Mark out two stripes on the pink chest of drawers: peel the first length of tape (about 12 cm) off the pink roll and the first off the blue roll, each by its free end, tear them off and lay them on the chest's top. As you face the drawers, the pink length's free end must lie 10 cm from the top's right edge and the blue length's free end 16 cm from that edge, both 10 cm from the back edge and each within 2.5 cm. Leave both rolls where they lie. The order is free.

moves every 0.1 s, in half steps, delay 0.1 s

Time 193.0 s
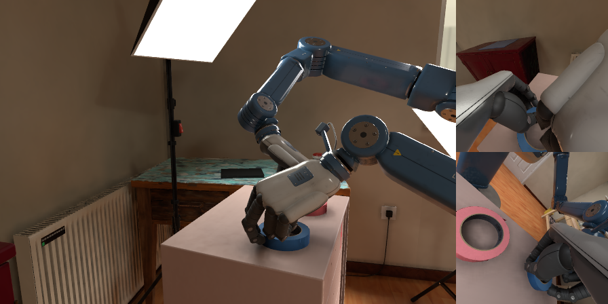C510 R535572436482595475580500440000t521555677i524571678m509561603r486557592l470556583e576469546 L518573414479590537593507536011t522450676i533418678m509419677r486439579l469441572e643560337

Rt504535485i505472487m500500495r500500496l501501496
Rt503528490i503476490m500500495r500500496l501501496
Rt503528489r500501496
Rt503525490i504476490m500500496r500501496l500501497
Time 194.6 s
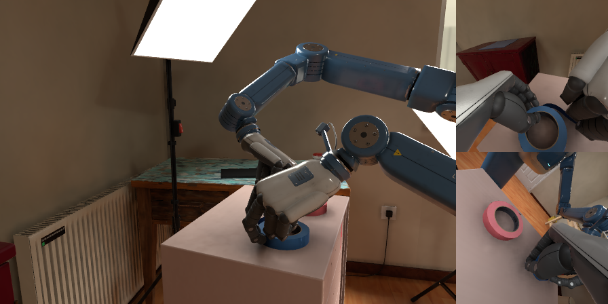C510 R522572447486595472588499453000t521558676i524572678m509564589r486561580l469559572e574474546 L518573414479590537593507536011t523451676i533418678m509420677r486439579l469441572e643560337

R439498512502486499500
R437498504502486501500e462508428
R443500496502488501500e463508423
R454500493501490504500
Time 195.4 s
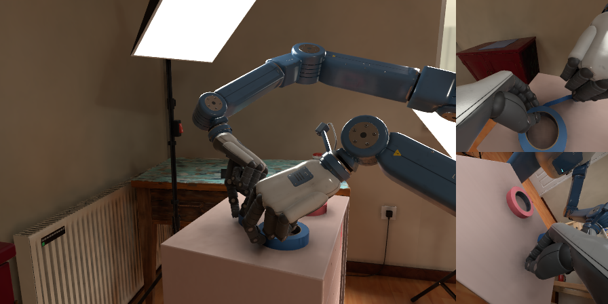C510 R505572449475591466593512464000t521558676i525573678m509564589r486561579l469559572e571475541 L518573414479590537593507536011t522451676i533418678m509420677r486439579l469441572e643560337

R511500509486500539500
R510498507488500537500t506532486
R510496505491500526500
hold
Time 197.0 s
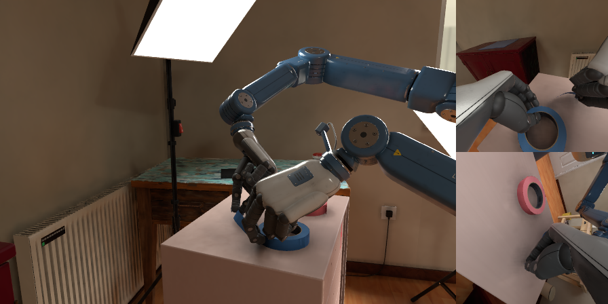C510 R505569450454581465585530457000t521558676i524573678m509564588r486562579l469559572e580474555 L518573414479590537593507537014t522453676i533416678m509418678r486439579l469441572e643560337

R500444506511532488500t505523491i503478491e501450475 Lt500500499i500499500m499499500
R500442506513534488500t506527489i504476490e502446472 L502496499t500501500i500498500m500498500
R508448512508534485500t506530487i505472488e508458485 L502482499t499506500i500494500m500493500r500501502l500501502
R521458521503534482500t507533486i506469486e515482508 L502462499t499511501i500490500m500488500
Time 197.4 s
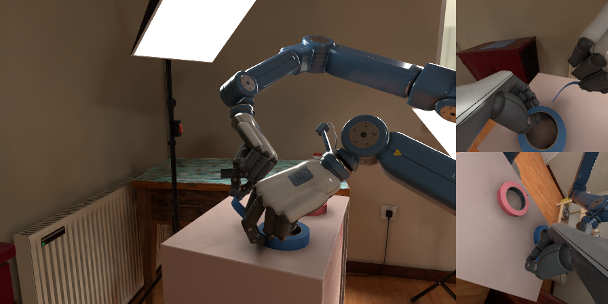C510 R505558453455588482575526440000t521558676i524573678m509564588r485562579l469559572e582464552 L518572414479590537593507536019t522454676i533414678m509415678r486439580l469441573e643559337

R533472534496534480500e522502531 L504444501t499512500i500489500m500487500r500503508l501503507
R538478539492532479500i505468485 L505436503498502501500t500507500i500492500r500502506l501502504
R541480540489532478500 L509446510497506503500r500504506l501502508
R543480540489532478500 L515460516493510506500r500503505
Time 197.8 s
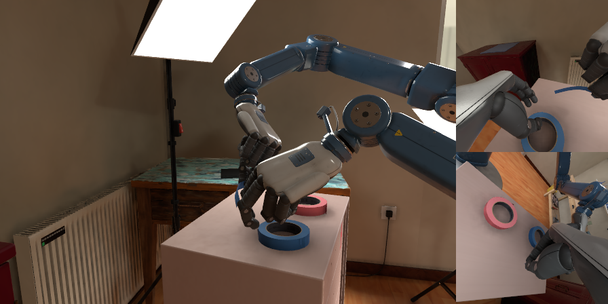C510 R513554461465593487562513423000t521559676i524573678m509564588r485562579l469559572e588466562 L518561415479590537593508535042t521465676i533403678m509402678r486443587l469444579e640554337

R543482540489532478500 L519480524492514509500r500502504l501501505
R541482542489532478500 L522488527490516509500r500500503
R541482542489532478500 L523496529490516509500r500499502l500500502
R543480542489530478500 L523496529492516509500
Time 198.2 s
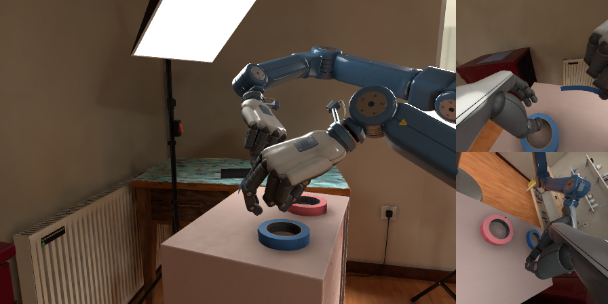C510 R521551469476596486544498410000t521559676i524573678m509564588r485562579l469559572e597475576 L522558420477592533596516524042t521465676i533402678m509402678r486444592l470445584e641554336

R541482540490528480500e537584554 L520496525494514508500r500499502
R536484537492526481500e533602549 L519496522494514508500e501498496
R533488534493524483500e528618538 L517498522493512506500e499494496
R531488528494522485500e522626525 L516496520493512506500e496494501
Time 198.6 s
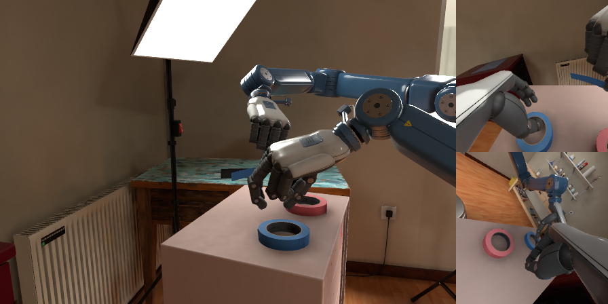C510 R529549476486598483525487404000t521559676i524573678m509564588r485562579l469559572e606498587 L525558425475592530597522514042t521465676i533402678m509402678r486443594l469445585e641554334

R531488527494520485500e520622513 L516494518495510506500e499500502
R531490528496520485500e521596507 L515496516495510506500
R531486527495522483500e524584505 L516496520495512506500
R533488528492526479500e530580504 L520496525492514509500
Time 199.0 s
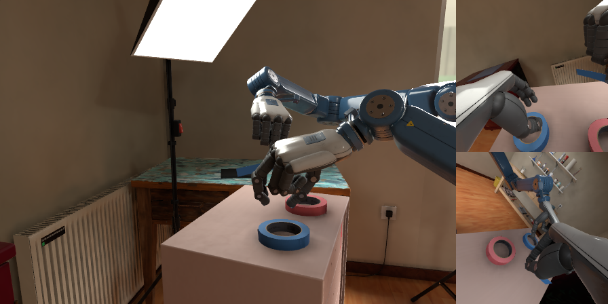C510 R534547480493598480509480402000t521559676i524573678m509564588r485562579l469559572e611524589 L528558429473592528596526506042t521465676i533402678m509402678r486443594l469445585e642553334

R529490523491530478500e533568505 L522494527492516509500
R524492512491530478500e526546503 L523494529492516509500
R520492503492530479500e524534503 L522496527492516509500
R518492499489530478500 L522496527490516509500
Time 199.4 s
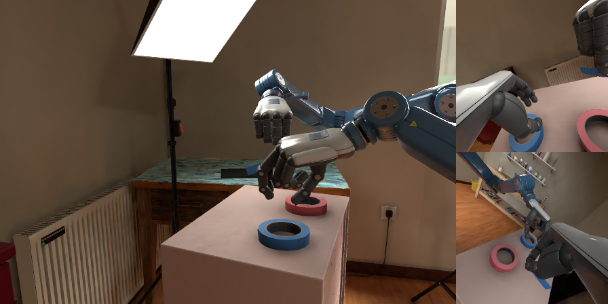C510 R539545483503596473484474405000t521559676i524573678m509564588r485562579l469559572e617537590 L532557435471592526595532493042t521465676i533402678m509402678r486443594l469445585e642553333

R519494501489532478500t508532486i505469486 L522496527492516509500
R519494501489532478500 L523496529492516509500
R519494501490530480500 L523496529492516509500
R518492499490530480500 L522494527492516509500
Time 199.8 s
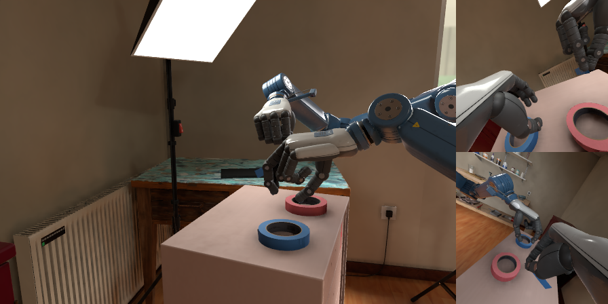C510 R543544483511593464459471413000t521559676i524573678m509564588r485562579l469559572e624545590 L535557441467592523591537481042t521465676i533402678m509402678r486443594l469445585e642552333

R518494499490530480500 L522496527492516509500
R519494501490532480500e533526505 L522496527492516509500
R519494501490532480500e535524505 L523496529492516509500
R521494500488530481500e534524503 L523496529490516509500
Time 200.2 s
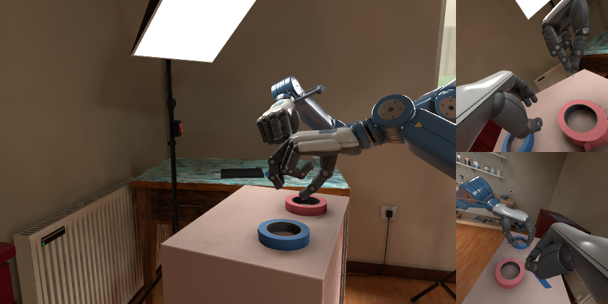C510 R546543482515588455437473427000t521559676i524573678m509564588r485562579l469559572e631551591 L539557446464591521586541469042t521465676i533402678m509402678r486443594l469445585e641551332

R521494500488530481500 L523496529492516509500
R519496501489532478500 L522496527492516509500
R521494500489532478500 L522494527492516509500
R520494498490530480500 L522496527492516509500
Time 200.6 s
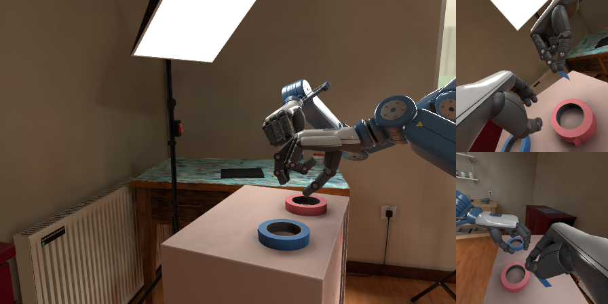C510 R550542482517581444419479445000t521559676i524573678m509564588r485562579l469559572e638557591 L543556452461590519579544457042t521465676i533402678m509402678r486443594l469445585e640549332

R521494500490530480500 L523498529492516509500e494484500
R521494500490530480500 L522496527492518509500
R523494500489530478500 L522494527490516509500
R522496498489530478500 L522496527492516509500
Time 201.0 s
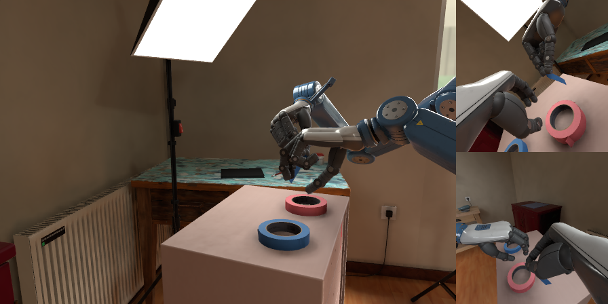C510 R554541482515574435407489466000t521559676i524573678m509564588r485562579l469559572e645560591 L547556458457589518570545445042t521465676i533402678m509402678r486443594l469445585e639546332

R510504499490530480500 L523496529492516509500
R496514499491526484500t508533486 L522498527492516509500
R468532497495518489500e499496504 L522496527492516509500
R441546496t509531486i505470487e480486504 L522496527492516509500
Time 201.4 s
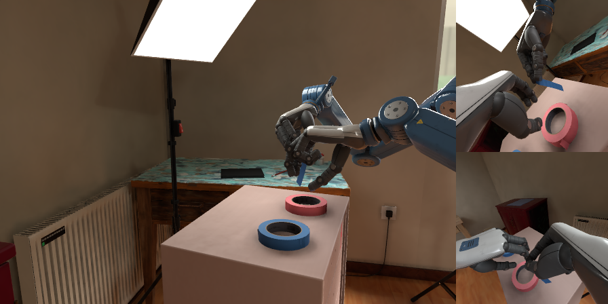C510 R552544481511568428401499484000t521559676i524573679m509564588r485562579l469559572e648562591 L551556463454587517561545435042t521465676i533402678m509402678r486443594l469445585e638544332

R428554496e469484501 L522496527492516509500
R430552495500500500500t509532485i506469486e468488499 L523496529492516509500
R439548497e470490498 L522496533492518509500i501498500
R444544500i506470487 L513496530492516509500
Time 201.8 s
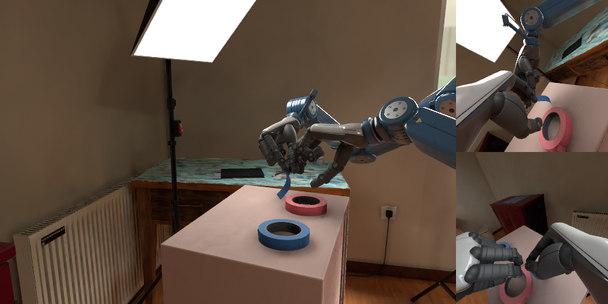C510 R538555480513568428401501483000t521558676i524572678m509564588r485562579l469559572e642559591 L554555469450585517550544426042t521465676i533402678m509402678r486443594l469445585e636540333

R449542502 L502498529492516507500
R453544503 L494500529492514507500e481456514
R460542505501504502500 L487500529494514508500e478434511
R466536506 L488502531494514508500e479440514
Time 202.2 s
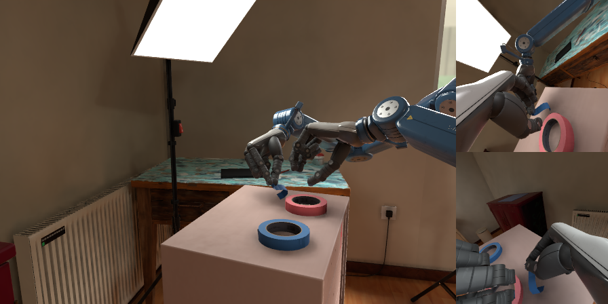C510 R528565481513568428401501484000t521558676i524572678m509564588r485562579l469559572e637558590 L552556475447583517540542418042t521465676i534401678m509402678r486443594l469445585e632531336

R473532506 L487502529494514508500
R477530507 L488502531493512506500
R487520504 L486500529494512508500
L488502531494514508500
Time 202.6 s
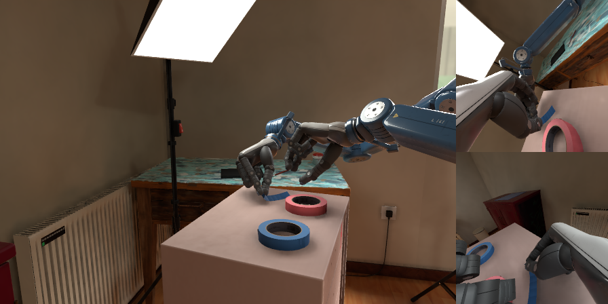C510 R522571482512568428401501484000t521558676i524572678m509564588r485562579l469559572e636558589 L549557482445582517531539413043t521465676i534401678m509402678r486443594l469445585e629524340

Rt509532486i505472488 L486504529494514508500
Rt509525490i504480492r500500499 L486502531494514508500
Rt508518494i502487495m500501499l500501499 L485508534493510506500e486492539
Rt507517494 L483516536495508506500
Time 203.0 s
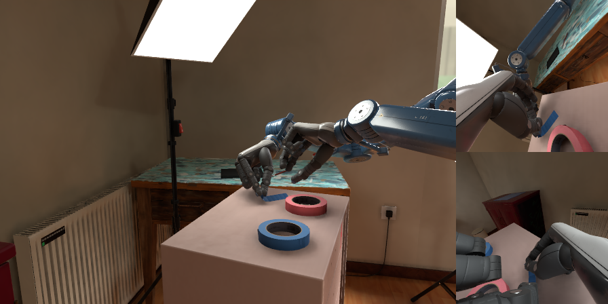C510 R522571482511568428401500485000t523558676i527573679m509564588r485561579l468559572e636558589 L545558488443580518520536409043t521465676i534401678m509402678r486443594l469445585e626519346

Ri499485494 L485522534
Rt506516495i502485495m500499501l501499501 L487522529
L492514517
hold
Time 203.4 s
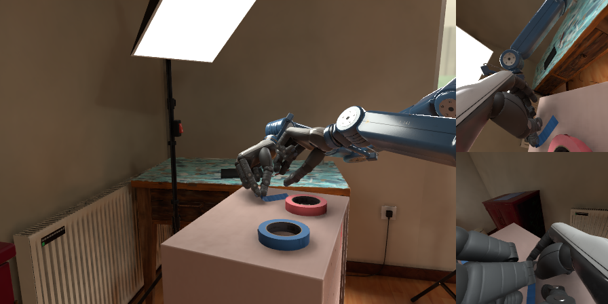C510 R522571482511568428401500485000t522558676i524574679m509564588r485561578l468559572e636558589 L542563494442580519518535408043t521465676i534401678m509402678r486443594l469445585e625522353

L502498499
hold
hold
hold
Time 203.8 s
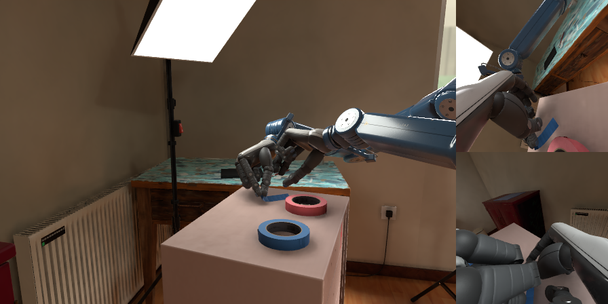C510 R522571482511568428401500485000t522558677i524573678m509564589r485561579l468559572e636558589 L542563494442579519518535408043t521465676i534401678m509402678r486443594l469445585e625522353

hold
hold
hold
L501512504
L500526506
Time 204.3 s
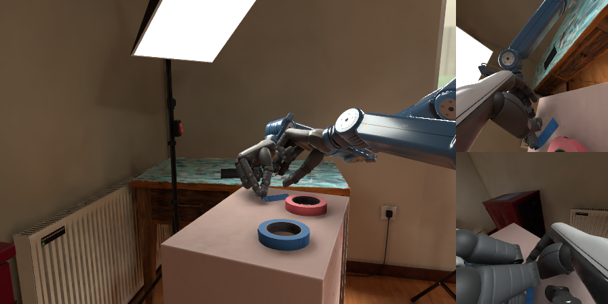C510 R522571482511568428401500485000t522558677i524573678m509564589r485561579l468559572e636558589 L542563495442579519518535408043t521465676i534401678m509402678r486443594l469445585e625523353

L500532506
L501524502
L504518499
L504514499
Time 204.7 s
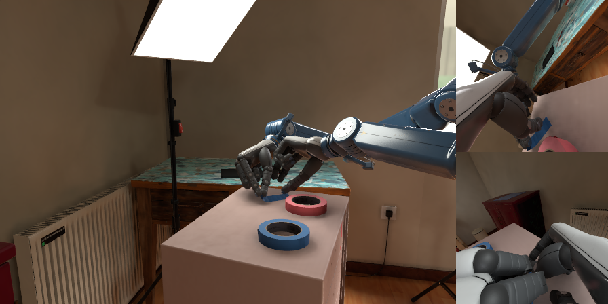C510 R522571482511568428401500485000t522558677i524573678m509564589r485561579l468559572e636558589 L541569495442579519518535408043t521465676i534401678m509402678r486443594l469445585e625527354

L504510499
L502508499
L502510499t501500501
L502510499
